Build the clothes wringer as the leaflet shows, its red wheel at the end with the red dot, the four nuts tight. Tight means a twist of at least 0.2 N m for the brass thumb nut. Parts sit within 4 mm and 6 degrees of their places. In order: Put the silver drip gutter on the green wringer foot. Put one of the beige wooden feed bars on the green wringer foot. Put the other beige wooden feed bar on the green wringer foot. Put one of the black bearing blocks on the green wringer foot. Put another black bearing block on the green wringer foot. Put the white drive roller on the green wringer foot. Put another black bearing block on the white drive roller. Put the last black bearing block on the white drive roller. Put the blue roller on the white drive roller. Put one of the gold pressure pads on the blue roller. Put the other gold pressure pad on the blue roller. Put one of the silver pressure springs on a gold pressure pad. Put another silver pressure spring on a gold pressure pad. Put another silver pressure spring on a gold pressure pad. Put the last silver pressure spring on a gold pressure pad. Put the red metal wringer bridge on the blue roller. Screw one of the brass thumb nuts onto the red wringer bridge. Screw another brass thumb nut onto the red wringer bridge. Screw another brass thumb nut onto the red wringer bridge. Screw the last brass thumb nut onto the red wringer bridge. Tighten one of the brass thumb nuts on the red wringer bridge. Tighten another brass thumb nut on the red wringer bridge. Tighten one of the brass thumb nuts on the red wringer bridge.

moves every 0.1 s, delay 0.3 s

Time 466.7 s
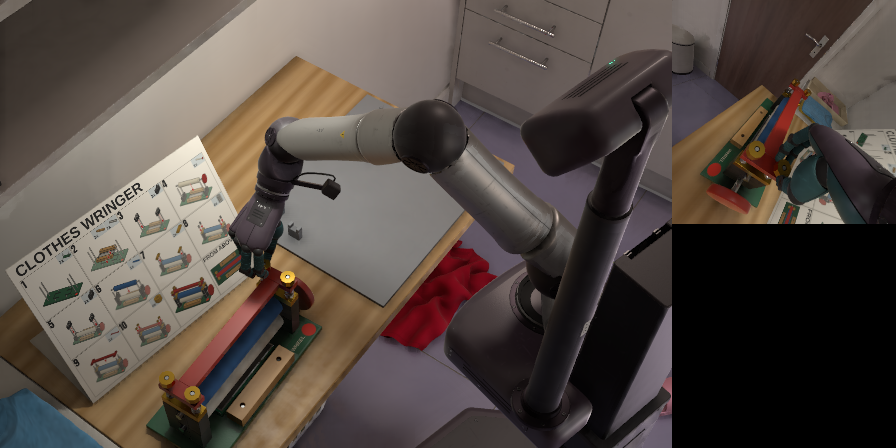C551 R465840501500600500448500415015t509533623i523561624m506564625r490542556l478542551e529736479

R500498500501509500500
R501498500500507500500t518538480
R500498500500506500500
R501498500500506500500
R501498500500506500500t520538480
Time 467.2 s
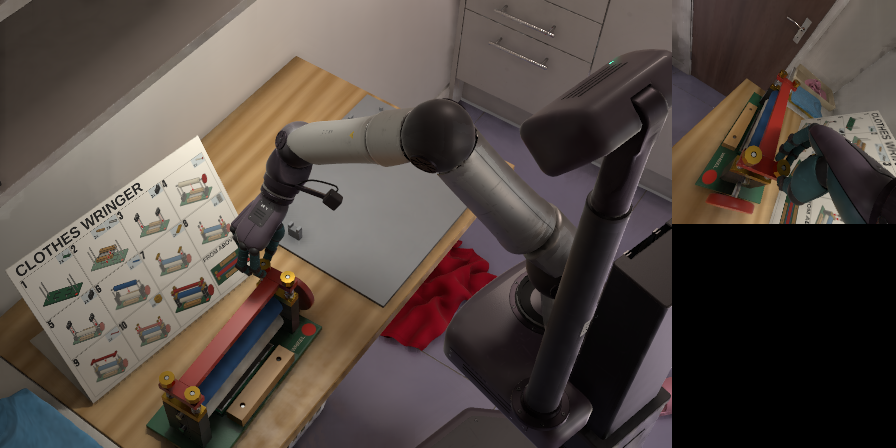C551 R465840501500600500433500425014t507533623i523561624m505563624r490542556l478542551e532734477

R501498500500506500500
R501498500500506500500
R501498500500505501500t521539479i497482493
R502498500501505501500
R502498498501505500500i497480491m501485492
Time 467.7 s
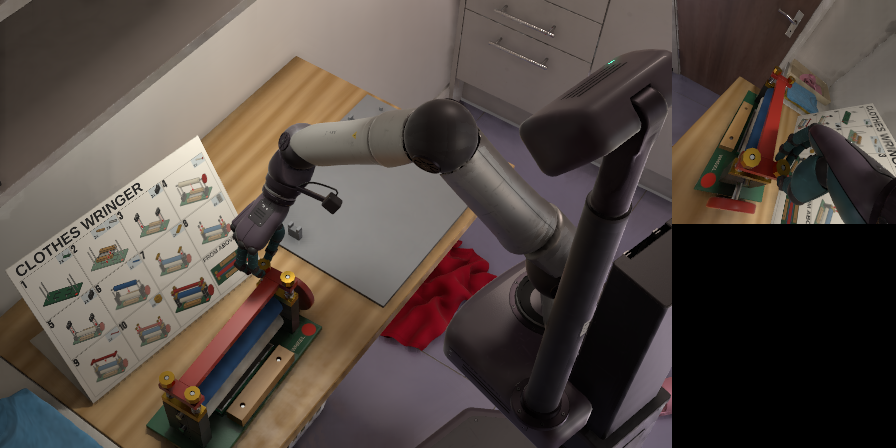C551 R465840501500600500428500431014t508533623i523561624m505563624r490542556l478542551e533733476

R503498498500507500500
R503499498500509500500
R503499497500512500500
R503498497500514500500t520538479i494479491
R503498497500513500500
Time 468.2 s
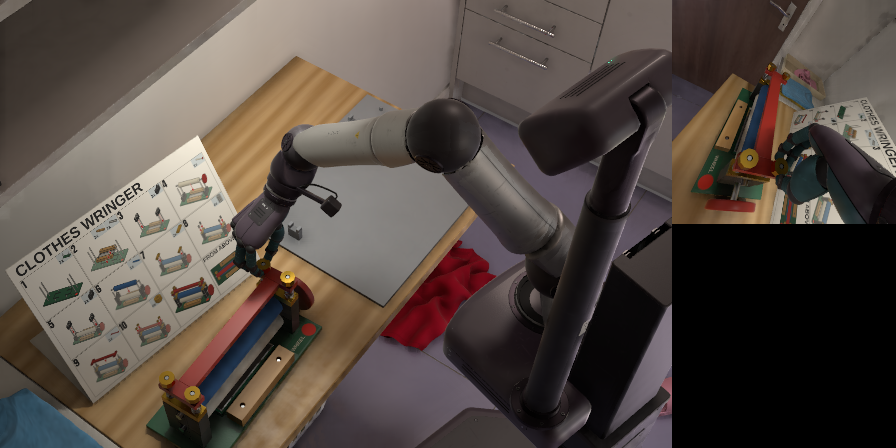C551 R464840501500600500423500436012t510534623i525562625m505560623r490542556l478542551e534733475

R503498497500510500500
hold
R502499500500500500500
hold
Rm499489495
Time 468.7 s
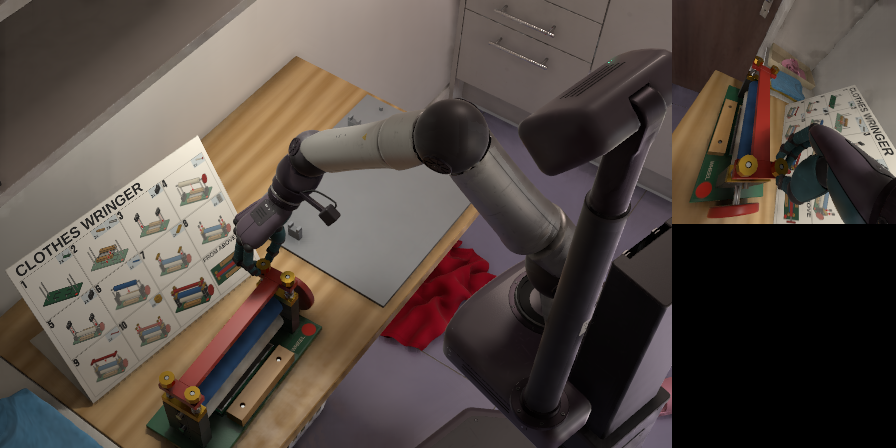C551 R465840501499600500414500449013t509533623i522564625m506560623r490542556l478542551e536731473

hold
Rt516536479i500475489m500496498
R503499494t515535480m500502501
R503495494t508517493i500487496m500501501
R503490493t499499500i499500500
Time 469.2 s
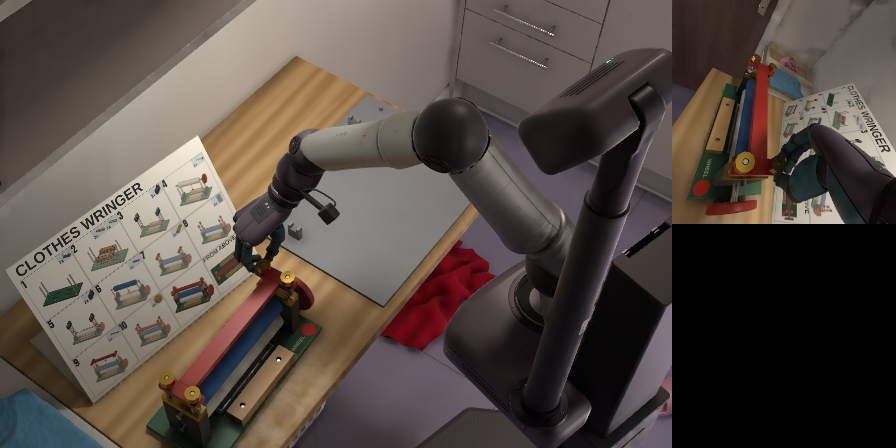C551 R464840503499600501414500449007t514536623i520566625m505550619r490542556l478542551e536731474

R503485494t500497500i498502500m500502500
R503481494t501496500i499504500m500504500
R503484496t502492500i499507500m500512502r500499502l500499502
R502489499t501492501i502504500m501513504r500499504l500499503
Ri503499500m501511504r501497505l501498506
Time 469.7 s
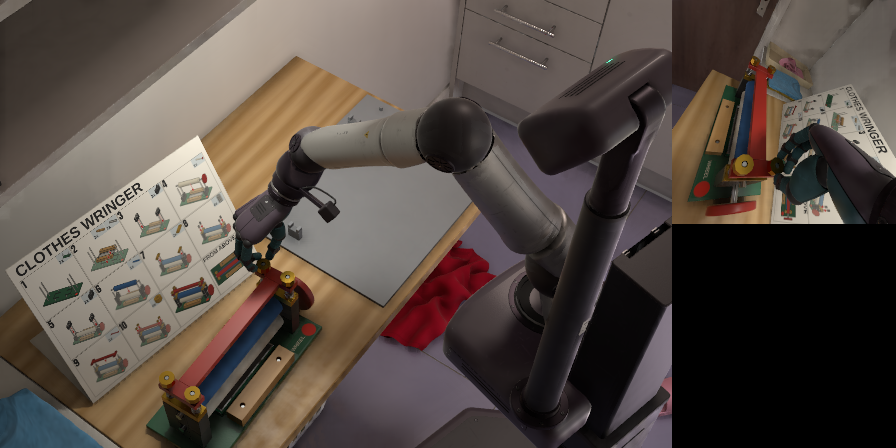C551 R464837502499600500414500449012t513533623i521568626m505552620r490542556l478542551e537730473

Rt500498501i503496500m501506503r500499506l501499504
R501498500m501504502l500500503
Rm500502501r500501503l500500502
Rr500500502
Rr500500502
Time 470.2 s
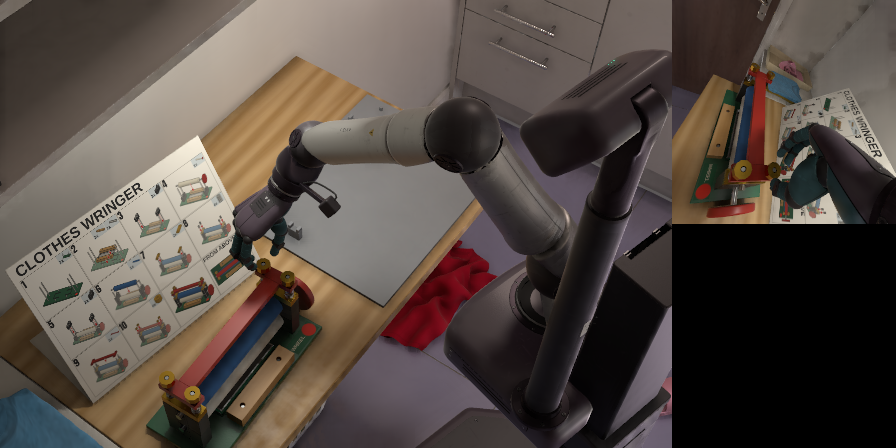C551 R465834501500600500414500449029t515524624i523570626m506567625r490540563l478540557e539729472

Rl500500501
hold
R502499500500499500500
R502497500500493500500l501499501
R502496499500486500500
R501498499500480500500
R501503499500477500500
R501506500500476500500
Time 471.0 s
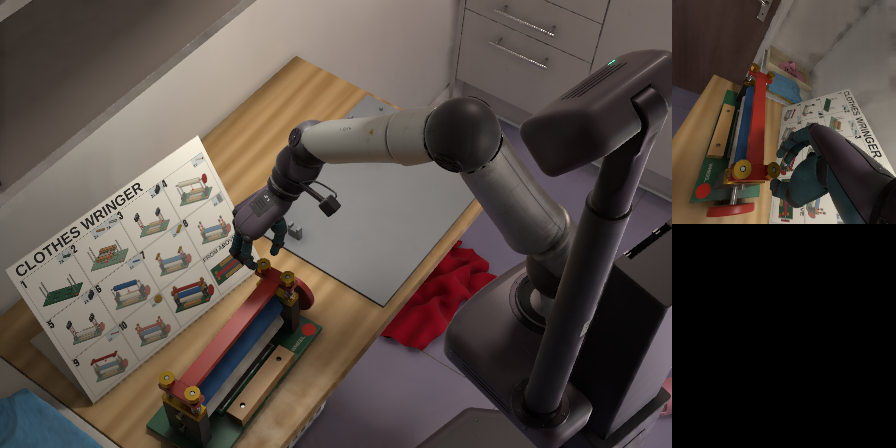C551 R465834501500600500415500447029t515524624i524569626m506568626r490540566l478539559e539729473

R502508500500475500500
R502508500500475500500
R502508499500475500500
R501508500500477500500
R501508499499478500500
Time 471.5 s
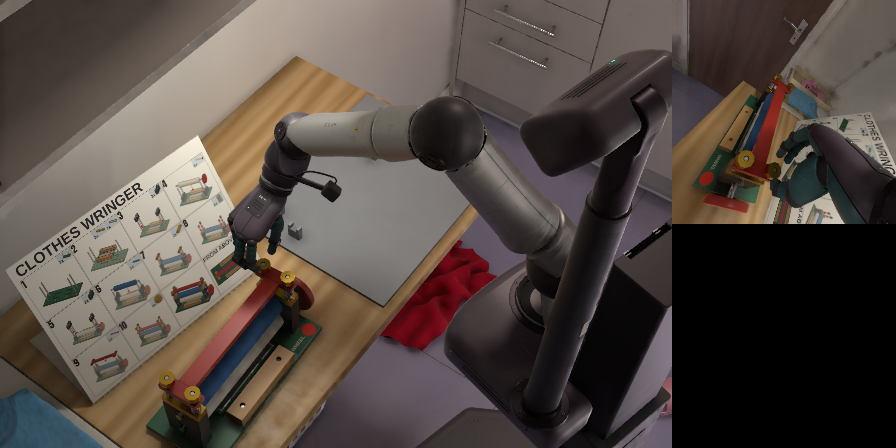C551 R465835501500600500435500424029t515524624i524569626m506568626r490540566l479539560e534733477

R501506500499482500500
R502505500500486500500
R502504500500491500500
R502503500
hold
